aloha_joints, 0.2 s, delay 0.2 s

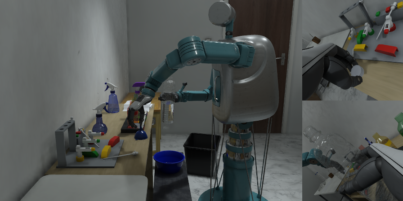R joints 4 27 -29 116 104 -21 8, 399 -9 925, -7 100 4, 100 7 6, 64, tips 14 7 126, 20 94 127, 4 77 127. L joints 110 41 -125 102 56 -77 122, 550 294 864, 0 0 -100, -64 -77 0, 22, tips 15 -27 124, 24 -66 125, 6 -63 125. Torso joints 268. Base. Camera 421 1454 1225, 5 -98 -21, -100 -5 -2
[1.912, 0.708, -2.184, 1.789, 0.983, -1.347, 2.138, 0.23, 0.015, -0.027, 0.124, 0.024, -0.066, 0.125, 0.006, -0.063, 0.125, 0.067, 0.472, -0.502, 2.023, 1.808, -0.369, 0.132, 0.66, 0.014, 0.007, 0.126, 0.020, 0.094, 0.127, 0.004, 0.077, 0.127, 0.268, 0.000, 0.000, 0.000]

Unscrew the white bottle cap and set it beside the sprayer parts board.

[1.913, 0.708, -2.183, 1.792, 0.982, -1.348, 2.140, 0.07, 0.017, -0.043, 0.120, 0.022, -0.057, 0.122, 0.006, -0.058, 0.123, 0.066, 0.475, -0.501, 2.027, 1.808, -0.368, 0.132, 0.50, 0.016, 0.019, 0.127, 0.020, 0.090, 0.128, 0.005, 0.070, 0.125, 0.268, -0.001, -0.003, -0.014]
